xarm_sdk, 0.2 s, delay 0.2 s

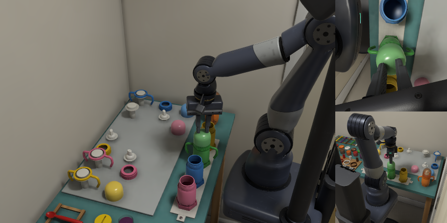R 285 29 161, 1 0 -100, 88 47 1, 18. Base. Camera -20 899 883, 37 -73 -58, -90 -44 -1
arm.set_servo_cartesian([285.4, 28.6, 161.4, 179.6, 0.2, 118.3])
arm.set_gripper_position(141)
base.move(0.0, 0.0, 0.0)

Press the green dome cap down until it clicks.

arm.set_servo_cartesian([291.4, 31.7, 177.6, 179.8, 0.1, 120.1])
arm.set_gripper_position(139)
base.move(0.0, 0.2, 0.0)
